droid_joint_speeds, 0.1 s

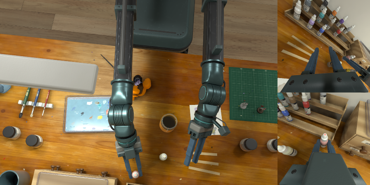R joints -5 230 230 17 -43 -21, 1078 -28 45, 71 26 -65, 34 -94 -1, 23. L joints 1 160 199 15 -32 -149, 1013 156 78, 85 -12 -52, 29 -72 64, 35. Torso joints 463. Camera 1051 -17 955, -28 -4 -96, -12 99 0

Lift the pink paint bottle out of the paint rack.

[0.01, 0.003, 0.003, -0.02, -0.04, 0.01, 1.00, 0.00, 0.003, 0.003, -0.03, -0.06, 0.03, 0.56, 0.101]
